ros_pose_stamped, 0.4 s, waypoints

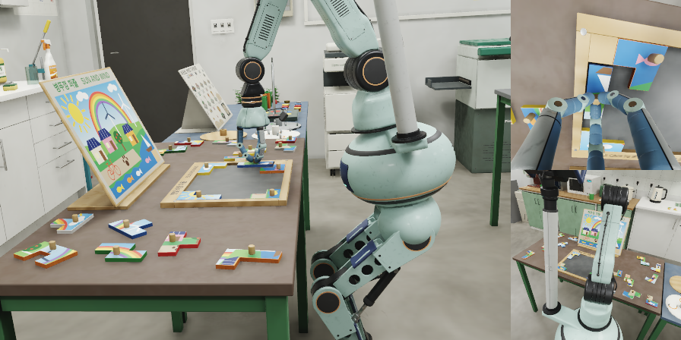R 301 94 34, 0 3 -100, 39 92 2, 7, tips 0 -11 146, 11 6 147, -9 5 147. Base. Camera 142 1630 402, 10 -96 -26, -99 -9 -6
pose: {position: {x: 0.3008, y: 0.0939, z: 0.0336}, orientation: {x: -0.199, y: -0.980, z: -0.013, w: 0.003}}
gripper: {position: 0.0067}
thumb: {thumb_x: 0.0000, thumb_y: -0.0110, thumb_z: 0.1462}
index: {index_x: 0.0107, index_y: 0.0062, index_z: 0.1466}
middle: {middle_x: -0.0094, middle_y: 0.0051, middle_z: 0.1468}
base: {forward: 0.0000, left: 0.0000, turn_left: 0.000}

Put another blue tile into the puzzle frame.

pose: {position: {x: 0.3000, y: 0.0923, z: 0.0328}, orientation: {x: -0.199, y: -0.980, z: -0.013, w: 0.003}}
gripper: {position: 0.0000}
thumb: {thumb_x: 0.0000, thumb_y: -0.0060, thumb_z: 0.1442}
index: {index_x: 0.0027, index_y: 0.0022, index_z: 0.1426}
middle: {middle_x: -0.0014, middle_y: 0.0011, middle_z: 0.1428}
base: {forward: -0.0002, left: -0.0001, turn_left: 0.000}
